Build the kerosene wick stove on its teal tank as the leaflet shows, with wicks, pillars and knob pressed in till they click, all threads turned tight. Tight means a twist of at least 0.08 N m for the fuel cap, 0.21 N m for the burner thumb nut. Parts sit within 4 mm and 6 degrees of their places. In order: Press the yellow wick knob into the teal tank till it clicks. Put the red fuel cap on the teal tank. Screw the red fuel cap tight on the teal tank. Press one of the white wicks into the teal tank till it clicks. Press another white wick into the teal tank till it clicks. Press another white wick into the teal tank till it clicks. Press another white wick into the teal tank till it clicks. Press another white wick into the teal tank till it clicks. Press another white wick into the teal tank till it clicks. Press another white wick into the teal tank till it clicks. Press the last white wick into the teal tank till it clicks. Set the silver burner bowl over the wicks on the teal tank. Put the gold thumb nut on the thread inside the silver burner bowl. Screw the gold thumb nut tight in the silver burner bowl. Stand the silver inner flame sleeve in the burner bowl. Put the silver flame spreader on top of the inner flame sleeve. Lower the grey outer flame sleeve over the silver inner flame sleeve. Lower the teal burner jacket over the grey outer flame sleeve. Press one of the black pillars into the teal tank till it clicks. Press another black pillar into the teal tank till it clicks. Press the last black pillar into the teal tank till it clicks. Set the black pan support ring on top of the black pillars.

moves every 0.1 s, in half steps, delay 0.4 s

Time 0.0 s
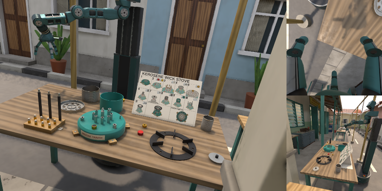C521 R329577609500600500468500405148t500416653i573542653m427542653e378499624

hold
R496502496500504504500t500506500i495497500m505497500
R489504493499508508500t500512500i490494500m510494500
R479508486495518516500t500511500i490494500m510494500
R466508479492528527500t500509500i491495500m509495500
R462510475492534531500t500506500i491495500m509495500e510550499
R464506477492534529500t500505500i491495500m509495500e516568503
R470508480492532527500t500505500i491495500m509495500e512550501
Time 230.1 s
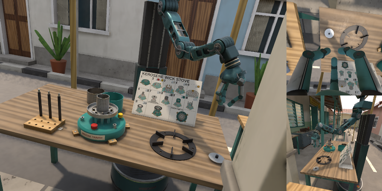C521 R597570445499600501419499559025t500479653i518510652m482510652e557529515

R498500499500500500500
hold
hold
hold
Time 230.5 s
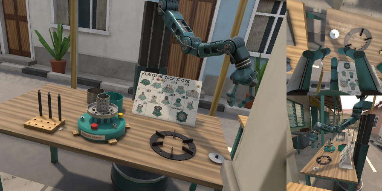C521 R605569443500600500417500556025t500479653i518510652m482510652e562521512

R499506502
R499514502e499516502
R500526500e500528500
R500536500e500540500
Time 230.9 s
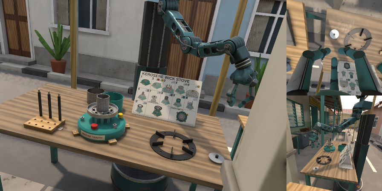C521 R604569443500600500417500556025t500479653i518510652m482510652e562521512

R501542498e500544500
R500552500e499548502
R498558499e499548502
R497552501e499546502
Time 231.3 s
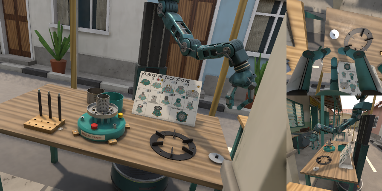C521 R604573443500600500417500556025t500479653i518510652m482510652e562524512

R500544500e500544500
R500542500e500544500
R500546500e500546500
R500546500e500546500
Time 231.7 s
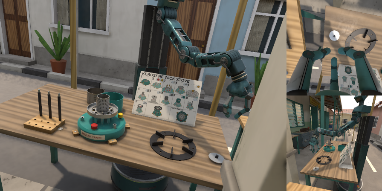C521 R604584443500600500417500556025t500479653i518510652m482510652e562533512

R500546500e500546500
R500542500e500546500
R500544500e500546500
R500544500e500546500
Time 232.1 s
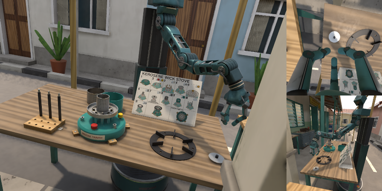C521 R604593443500600500417500556025t500479653i518510652m482510652e562543512

R500546500e500546500
R500548500e500546500
R500546500e500546500
R500546500e500546500
